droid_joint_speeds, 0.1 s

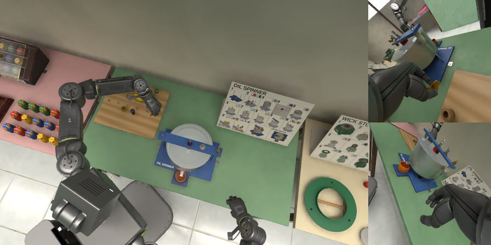R joints 79 87 -88 112 112 -53 -46, 424 -328 969, 0 0 -100, 49 87 0, 28, tips 13 19 104, 18 60 106, 3 60 105, -11 60 102, -23 62 92. L joints 83 64 -94 91 122 -66 -76, 483 270 938, 1 1 -100, 4 100 1, 4, tips 13 -27 105, 13 -50 106, 6 -37 55, -8 -35 50, -18 -34 45. Torso joints 737. Base. Camera 241 -163 2055, 27 24 -93, 72 -69 3

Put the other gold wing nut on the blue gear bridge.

[0.00, 0.00, 0.00, 0.00, 0.00, 0.01, 0.00, 0.65, 0.000, 0.000, 0.000, 0.000, 0.000, 0.000, 0.000, 0.000, 0.000, 0.000, 0.000, 0.000, 0.000, 0.000, 0.000, 0.35, -0.03, 0.05, 0.53, -0.07, 0.00, 0.70, 1.00, 0.000, -0.020, 0.000, 0.001, 0.014, -0.002, 0.000, 0.000, 0.000, 0.000, 0.000, 0.000, -0.004, -0.007, -0.021, 0.002, 0.000, 0.000, 0.00]
